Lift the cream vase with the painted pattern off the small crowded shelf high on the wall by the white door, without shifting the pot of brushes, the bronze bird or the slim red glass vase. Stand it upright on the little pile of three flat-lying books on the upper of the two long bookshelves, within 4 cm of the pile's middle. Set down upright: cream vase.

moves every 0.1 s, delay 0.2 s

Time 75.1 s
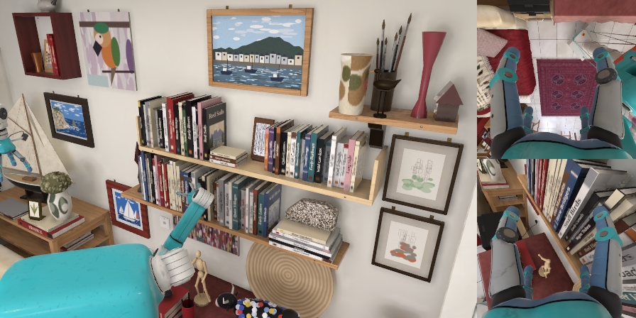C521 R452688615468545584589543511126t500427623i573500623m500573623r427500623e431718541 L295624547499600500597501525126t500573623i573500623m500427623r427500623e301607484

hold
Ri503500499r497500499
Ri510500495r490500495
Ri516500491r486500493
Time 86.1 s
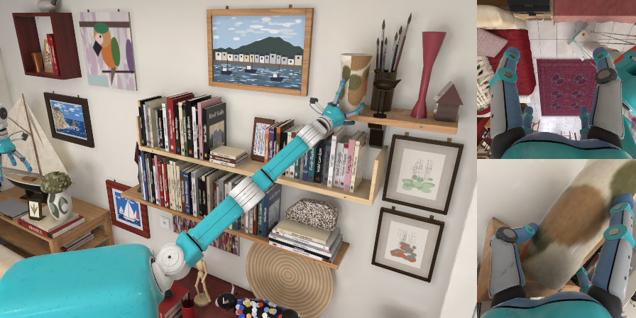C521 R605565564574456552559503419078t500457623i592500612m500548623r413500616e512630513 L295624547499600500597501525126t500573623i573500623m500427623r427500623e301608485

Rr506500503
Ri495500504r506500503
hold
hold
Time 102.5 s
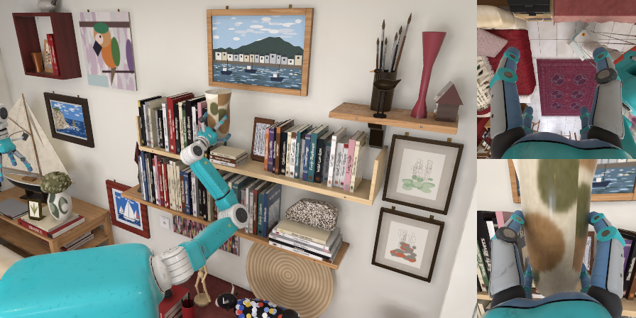C521 R482600608539472588572568489114t500435625i563500624m500562624r437500624e500674545 L295624547499600500597501525126t500573623i573500623m500427623r427500623e301607484

R512516533i439495487m497438487r566495484e474526509
R521511531i439495487m497438487r566495484e479519506
R522508526i439495487m497438487r566495484e481514505
R518507522i439495487m497438487r566495484e481510505
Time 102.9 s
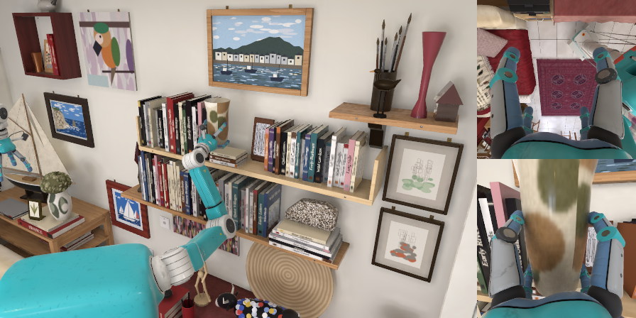C521 R482611623537473589573568490114t500435625i563500624m500562624r437500624e487689551 L295624547499600500597501525126t500573623i573500623m500427623r427500623e301608484

R513505518i439495487m497438487r566495484e483507504
R509504514i439495488m497438487r566495484e486505503
R506502509i439495488m497438487r566495484e490503502
R505500505i439495488m497439487r566495484e494502501
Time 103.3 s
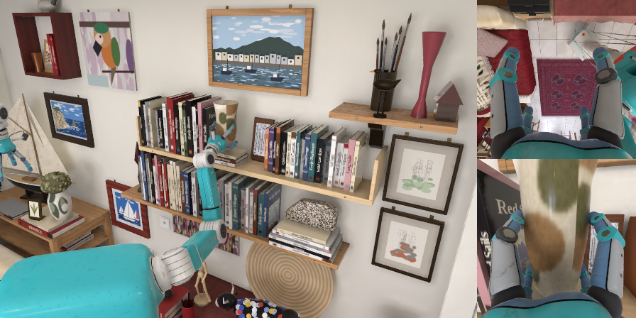C521 R490615634537473589573568490114t500435625i563500624m500562624r437500624e479693553 L295624547499600500597501525126t500573623i573500623m500427623r427500623e301608484

R503498501i440494488m497439487r566495484e496501501
Ri440494488m497439487r566495484e498501500
Ri440494488m497439488r566495484
Ri440494488m497439488r566495484
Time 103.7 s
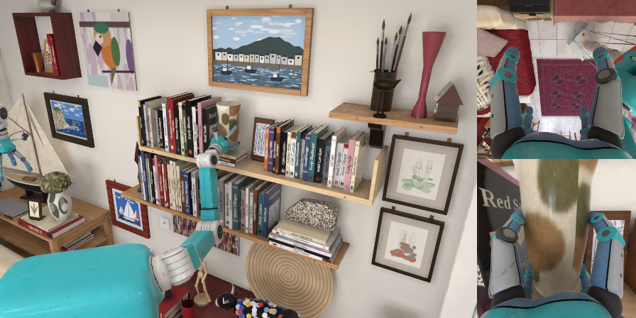C521 R493617637537473589573568490114t500435625i563500624m500562624r437500624e476694554 L295624547499600500597501525126t500573623i573500623m500427623r427500623e301608484

Ri440494488m497439488r566495484
Ri440494488m497439488r566495484
R499496497i440494488m497439488r566495484
Ri440494488m497439488r566494484
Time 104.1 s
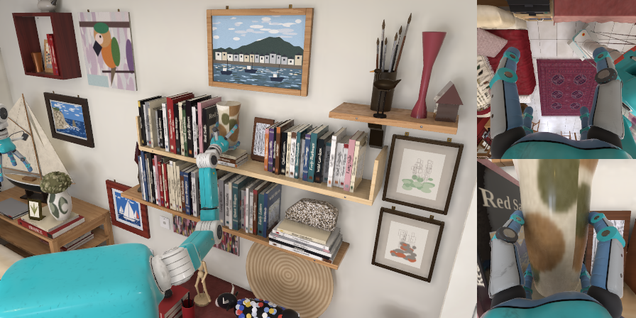C521 R493617637537473589573568490114t500435625i563500624m500562624r437500624e476694554 L295624547499600500597501525126t500573623i573500623m500427623r427500623e301607484

Ri440494488m497439488r566494484
Ri440494488m497439488r566494484
Ri440494488m497439488r566494484
Ri440494488m497439488r566494484
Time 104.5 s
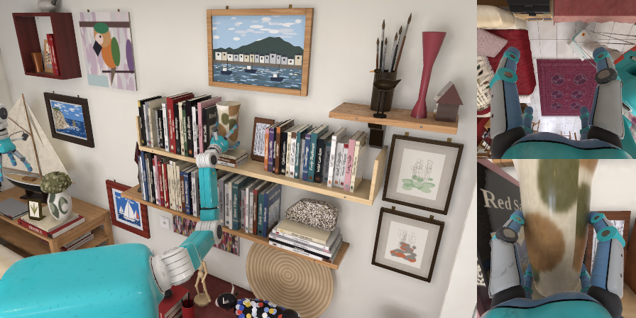C521 R492617637537473589573568490114t500435625i563500624m500562624r437500624e476694554 L295624547499600500597501525126t500573623i573500623m500427623r427500623e301607484

R500499498i440494488m497439488r566494484
R500504497i440494488m497439488r566494484
R500507497i440494488m497439487r566494483
R500508498i440494488m497439487r566494483
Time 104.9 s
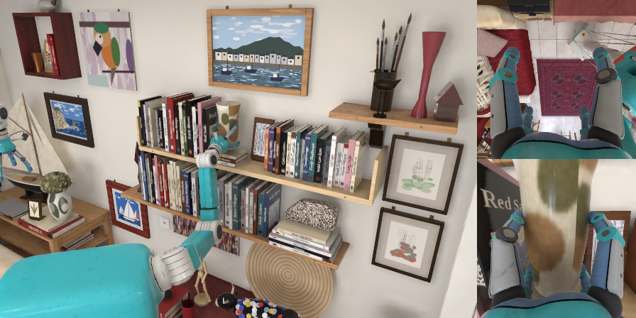C521 R492617637537473589573568490114t500435625i563500624m500562624r437500624e476694554 L295624547499600500597501525126t500573623i573500623m500427623r427500623e301607484

R500506498i440494488m497439488r566494484
R500505498i440494488m496439488r566494484e496508499
R500503498i440494488m496439488r566494484e493507500
R500501498i440493489m496439488r566494484e492505500
